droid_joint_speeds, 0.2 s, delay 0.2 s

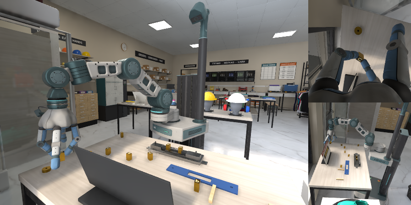R joints -26 21 48 59 -1 72 -162, 713 118 83, 1 0 -100, -98 21 -1, 16, tips 0 -17 156, 113 0 148, 0 18 156, -122 0 140. Torso joints 594. Base. Camera 765 706 324, -62 -77 -12, -78 63 1

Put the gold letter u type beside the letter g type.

[-0.54, 0.55, -0.70, 1.12, -0.04, -0.39, 1.52, 0.99, 0.000, 0.000, 0.000, 0.000, 0.000, 0.000, 0.000, 0.000, 0.000, 0.000, 0.000, 0.000, 0.000, 0.000, 0.000, 0.00]
